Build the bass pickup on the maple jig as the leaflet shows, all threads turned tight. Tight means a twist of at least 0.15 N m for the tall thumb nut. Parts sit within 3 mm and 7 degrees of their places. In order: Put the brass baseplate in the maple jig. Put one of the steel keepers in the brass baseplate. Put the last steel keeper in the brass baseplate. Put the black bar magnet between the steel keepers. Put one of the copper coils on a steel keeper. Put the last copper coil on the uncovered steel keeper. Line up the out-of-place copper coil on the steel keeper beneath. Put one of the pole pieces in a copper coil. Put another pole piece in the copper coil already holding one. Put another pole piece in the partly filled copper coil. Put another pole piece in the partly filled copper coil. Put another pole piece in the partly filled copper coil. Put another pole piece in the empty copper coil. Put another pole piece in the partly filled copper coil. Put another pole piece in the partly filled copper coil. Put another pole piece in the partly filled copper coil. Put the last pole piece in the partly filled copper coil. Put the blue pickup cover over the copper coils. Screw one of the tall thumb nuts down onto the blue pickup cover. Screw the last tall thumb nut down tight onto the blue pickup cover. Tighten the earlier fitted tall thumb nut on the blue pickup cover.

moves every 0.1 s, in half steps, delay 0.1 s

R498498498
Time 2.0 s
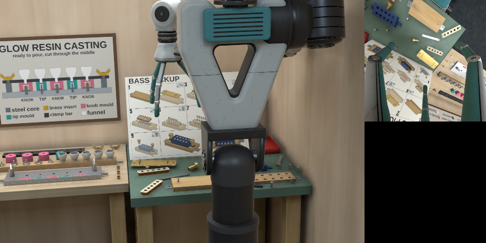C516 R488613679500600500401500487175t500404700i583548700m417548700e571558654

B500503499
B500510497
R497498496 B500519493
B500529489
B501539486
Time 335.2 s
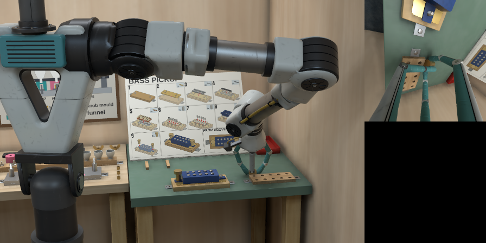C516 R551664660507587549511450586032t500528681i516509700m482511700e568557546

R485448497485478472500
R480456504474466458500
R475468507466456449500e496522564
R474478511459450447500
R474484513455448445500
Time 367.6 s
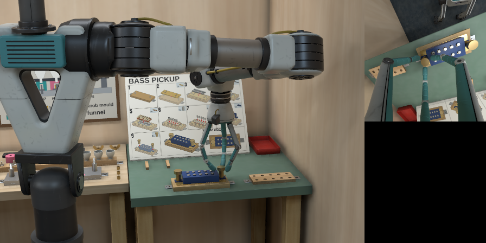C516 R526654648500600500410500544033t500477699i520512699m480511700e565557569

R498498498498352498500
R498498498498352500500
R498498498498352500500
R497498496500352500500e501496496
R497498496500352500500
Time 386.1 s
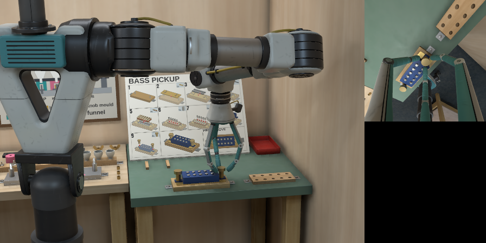C516 R526654648500600500524500403032t500477699i520511700m481511700e565556570

Rt500508500i492496500m507496500
Rt500511500i489494500m510494500
Rt500512500i490494500m509495500
Rt500501499i495497498m505497498
Rt500506496i489493494m511494494
Rt500511494i482489491m518490491
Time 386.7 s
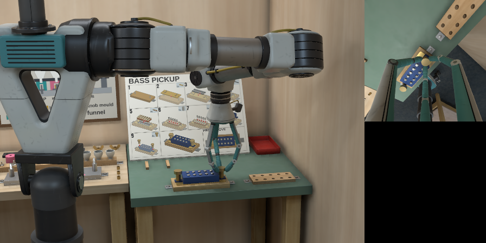C516 R526654648500600500524500403021t500484700i515509701m486508700e565556570

Ri483491493m517491493
R498496498502508500500t500507498i489494496m511495496
R498496498502546498500t500506498e500494500
R498496498500592498500
R498496498500628500500m511494496
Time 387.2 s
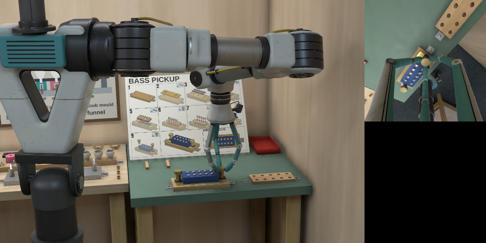C516 R526655648500600500512500401020t500484698i515508699m486508699e565556570

R498496498500646500500
R498496498502652500500
R498496498500652500500t500507498i486495495m510492496
R498496498500652500500t500509497i484494494m512491495e501500496
R498496498500654500500t500510497i483493493m514490494
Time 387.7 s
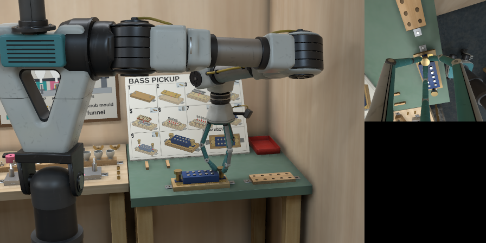C516 R526655648500600500423500436020t500484698i515507699m486508699e565557569

R498496498500654498500t500511496i483493493m515491493
R496496499500654498500
R496496499500652498500m515491494
R496496499502652500500t500511497e501498496
R498496498502652500500
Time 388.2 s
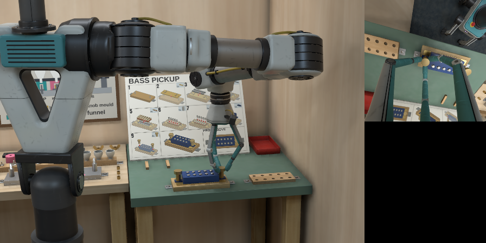C516 R526655648500600499406501535019t500484698i514508699m486507699e565558570

R498496498502646500500
R498496498500608500500
hold
Rt500507498i489496496m510494496
hold
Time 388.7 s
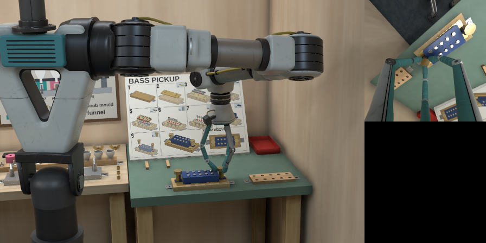C516 R526655648500600500458500591019t500484698i514508699m486507699e565558569

hold
hold
R496496499500516500500t500509497i485494495m513492495
R496496499500532500500t500510497m514492495
R496496499500544500500
